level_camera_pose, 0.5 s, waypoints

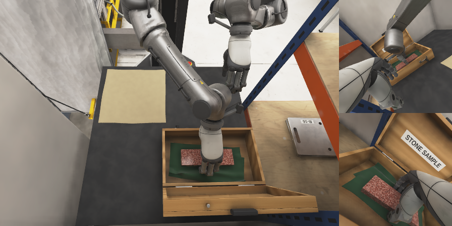R 154 646 154, -4 100 -5, 2 -5 -100, 61, tips 12 10 134, 25 88 136, 6 88 136, -11 88 132. L 211 520 387, 0 99 -14, -3 14 99, 59, tips 12 -13 134, 25 -89 135, 6 -89 135, -11 -89 131. Base. Camera 1473, 3 89 45, 100 -3 0
R539662288496600495502495400061t500500500i500500500m500500500r500500500 L553630347500599486497514599059t500500500i500500500m500500500r500500500 B500500500

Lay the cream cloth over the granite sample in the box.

R539655288496600495502495400062t500501500i500502500m500502500r500502500 Lt500500499i500499500
